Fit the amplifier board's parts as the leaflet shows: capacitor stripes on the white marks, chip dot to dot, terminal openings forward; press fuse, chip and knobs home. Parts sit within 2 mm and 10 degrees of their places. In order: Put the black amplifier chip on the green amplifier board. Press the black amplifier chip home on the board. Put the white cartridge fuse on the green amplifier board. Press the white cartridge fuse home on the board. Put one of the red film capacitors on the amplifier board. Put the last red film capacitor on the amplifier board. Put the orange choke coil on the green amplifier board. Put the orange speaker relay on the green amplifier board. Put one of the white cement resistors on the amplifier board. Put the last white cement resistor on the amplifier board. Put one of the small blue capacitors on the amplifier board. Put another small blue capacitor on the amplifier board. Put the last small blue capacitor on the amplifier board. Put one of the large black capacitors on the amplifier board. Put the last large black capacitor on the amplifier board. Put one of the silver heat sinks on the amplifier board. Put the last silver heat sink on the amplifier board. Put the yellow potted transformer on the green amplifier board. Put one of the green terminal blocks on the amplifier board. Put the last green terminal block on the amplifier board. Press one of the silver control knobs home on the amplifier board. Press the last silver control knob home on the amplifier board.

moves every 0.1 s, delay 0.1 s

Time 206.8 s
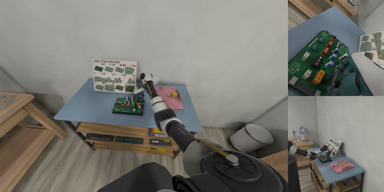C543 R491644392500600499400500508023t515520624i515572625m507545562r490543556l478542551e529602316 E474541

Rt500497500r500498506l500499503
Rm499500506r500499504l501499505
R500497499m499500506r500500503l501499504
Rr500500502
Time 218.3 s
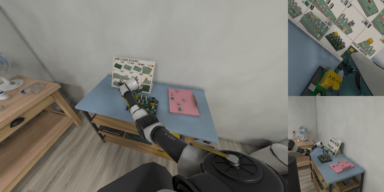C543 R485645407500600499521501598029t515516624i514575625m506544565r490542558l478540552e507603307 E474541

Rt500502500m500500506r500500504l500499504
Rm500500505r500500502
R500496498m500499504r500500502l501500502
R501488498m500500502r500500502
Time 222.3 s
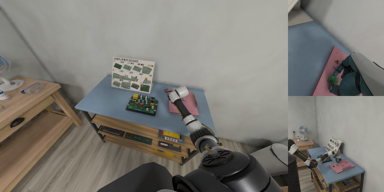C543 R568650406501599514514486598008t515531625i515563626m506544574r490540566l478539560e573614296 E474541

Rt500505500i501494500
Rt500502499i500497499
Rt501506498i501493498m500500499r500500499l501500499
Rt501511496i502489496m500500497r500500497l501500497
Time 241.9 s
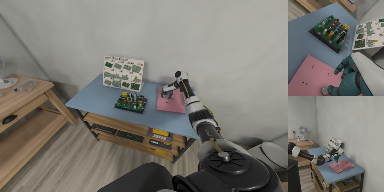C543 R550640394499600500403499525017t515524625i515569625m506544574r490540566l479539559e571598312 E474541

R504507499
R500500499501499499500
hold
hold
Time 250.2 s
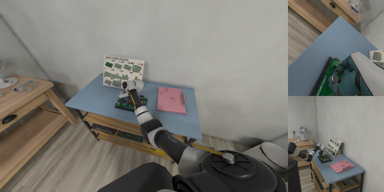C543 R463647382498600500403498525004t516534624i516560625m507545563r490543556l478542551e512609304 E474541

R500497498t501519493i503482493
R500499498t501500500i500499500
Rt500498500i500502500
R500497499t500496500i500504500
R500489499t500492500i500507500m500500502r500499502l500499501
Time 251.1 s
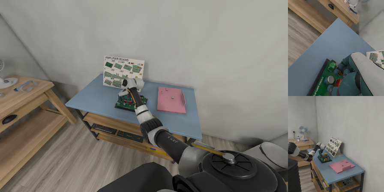C543 R465640383497600500403497526018t515524624i515570625m507545567r490543560l478540554e513609305 E474541

R558487512500513499500m499500502r500498504
R567498514499514499500m500500502r500499504
R569499515500514500500m500500502r500500502l501500502
R568499515500514500500m500499503r500500502
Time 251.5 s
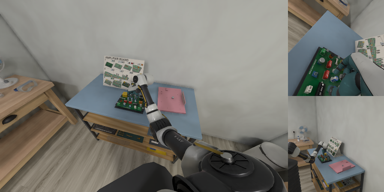C543 R485634388498600501409498541017t515524624i516569625m506544572r490540564l478539558e527612308 E474541

R568498515500514499500m500500501
R568498515500514499500m500500501
R568498514500515499500
R569498515500515500500
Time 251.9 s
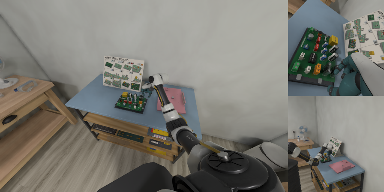C543 R511634394499600501418499557017t515524624i516569625m506544574r490540566l479539560e547612308 E474541

R567498514500514500500
R568499515500514500500
R565500514500514499500
R563502514500514499500
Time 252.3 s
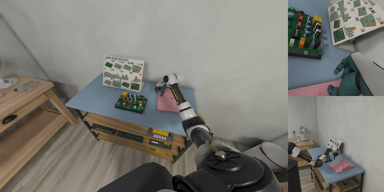C543 R538634400499600501431499572017t515524624i516569625m506544574r490540566l479539560e566607308 E474541

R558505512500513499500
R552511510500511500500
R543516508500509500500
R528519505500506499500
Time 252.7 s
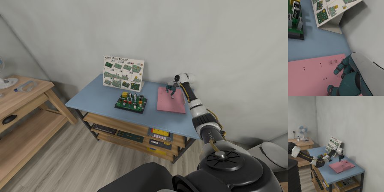C543 R561636406499600500444500583017t515524624i516569625m506544574r490540566l479539560e576601308 E474541

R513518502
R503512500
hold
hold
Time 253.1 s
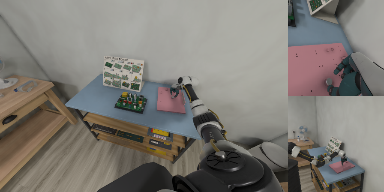C543 R568644408500600500449500586017t515524624i516569625m506544574r490540566l479539560e575600308 E474541

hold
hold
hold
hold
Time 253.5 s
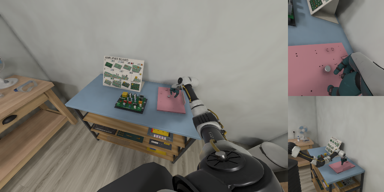C543 R569644408500600500449500586017t515524624i516569625m506544574r490540566l479539560e575600309 E474541

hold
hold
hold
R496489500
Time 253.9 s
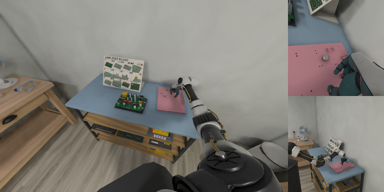C543 R569644408500600500449500586017t515524624i516569625m506544574r490540566l479539560e575600309 E474541

R490481503
R473482510
R459493515
R461507513
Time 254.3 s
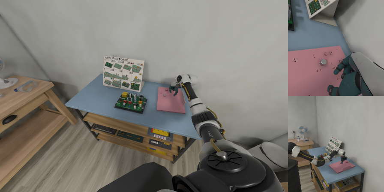C543 R565640410500600500449500586017t515524624i516569625m506544574r490540566l479539560e572600311 E474541

R476514508
R492512502
hold
hold
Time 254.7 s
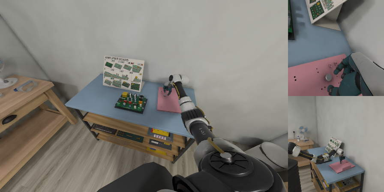C543 R554644414500600500449501586017t515524624i516569625m506544574r490540566l479539560e562600315 E474541

hold
hold
R500489497500501500500
R503478495500503500500
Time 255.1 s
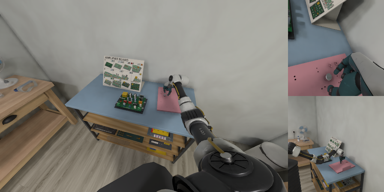C543 R554644414500600500449500586017t515524624i516569625m506544574r490540566l479539560e562600315 E474541

R509464490500510500500
R514456484500518500500
R518449480500524500500
R521446478500527500500
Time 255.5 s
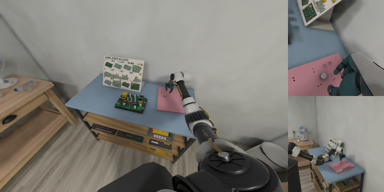C543 R557633411500600500460500592017t515524624i516569625m506544574r490540566l479539560e569601311 E474541

R523444476500528500500
R525441475500530500500
R524442475500530500500
R522446477499527500500
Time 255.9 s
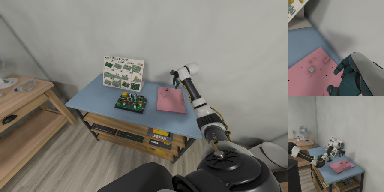C543 R566612403500600501496499600017t515524624i516569625m506544574r490540566l479539560e581598306 E474541

R517458481499519500500
R512471487499511500500
R506485493
R502492497
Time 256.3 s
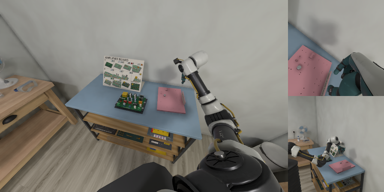C543 R573596396500600500524499597017t515524624i516569625m506544574r490540566l479539560e587592307 E474541

hold
R500498499500500500500
hold
hold
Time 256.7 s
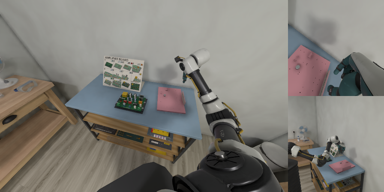C543 R574594395500600500525500597017t515524624i516569625m506544574r490540566l479539560e587591307 E474541

R495506503500499500500
R490517507500498500500
R482533514500495500500
R477544519500493500500
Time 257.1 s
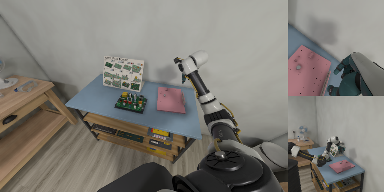C543 R572598397500600500524500597017t515524624i516569625m506544574r490540566l479539560e585593308 E474541

R473553523500491500500
R471556524501490500500
R472554523501490500500
R474551521501491500500
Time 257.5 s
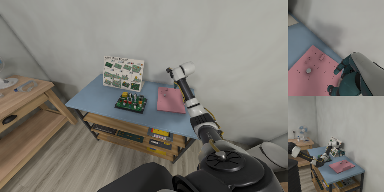C543 R563617405500600499513501599017t515524624i516569625m506544574r490540566l479539560e571603309 E474541

R477548519501492499500
R479544517501493499500
R485535512501495500500
R491524507
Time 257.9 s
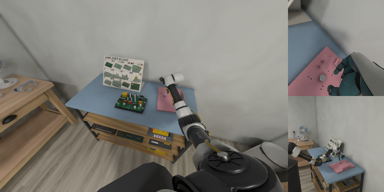C543 R554637413500600499501501600017t515524624i516569625m506544574r490540566l479539560e558607311 E474541

R497512502501499500500
R499503500
hold
hold
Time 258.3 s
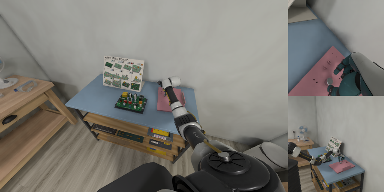C543 R552644415500600500499500600017t515524624i516569625m506544574r490540566l479539560e555607311 E474541

hold
R499502499
R500506499
R500510498
R500510498
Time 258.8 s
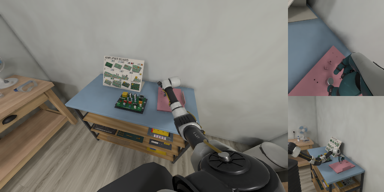C543 R552646415500600500499500600017t515524624i516569625m506544574r490540566l479539560e554607311 E474541

R500510498
R500508499
R500505499
hold
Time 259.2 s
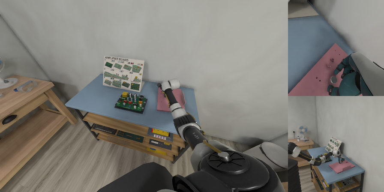C543 R552650415500600500499500600017t515524624i516569625m506544574r490540566l479539560e554608311 E474541

hold
R499497498
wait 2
Rt500505500i500497500
hold
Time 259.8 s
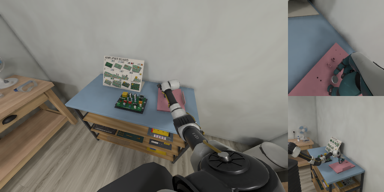C543 R552651415500600500499500600017t515524624i516569625m506544574r490540566l479539560e554608311 E474541

Rt499505500i499497500
Rt499504500i499497500
Rt500504500i500496500
Rt500504500i500496500
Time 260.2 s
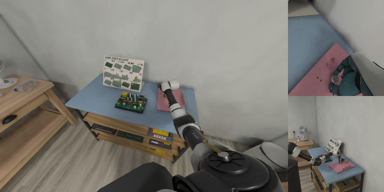C543 R552651415500600500499500600009t515531624i515565625m506544574r490540566l479539560e554608311 E474541

Rt500504500i500496500
Rt500503499i500497499
Rt501507498i501493498m500500497r500500498l500500498
Rt501509497i501491497r500500497
R499493498t501509497m500500497r500500497l501500497
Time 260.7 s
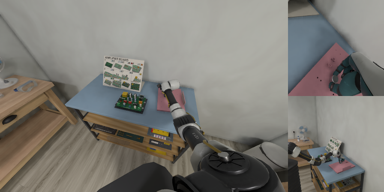C543 R552651415500600500499500600006t515532624i515563625m506544574r490540566l479539559e554608311 E474541

R498483498500499500500t501510497i502490497m500500497r500500497
R491472495500495500500m500500497r500500497l501501497
R480465490500489500500m500500497r500500497
R466468483500484500500m500500497r500500497l500500498
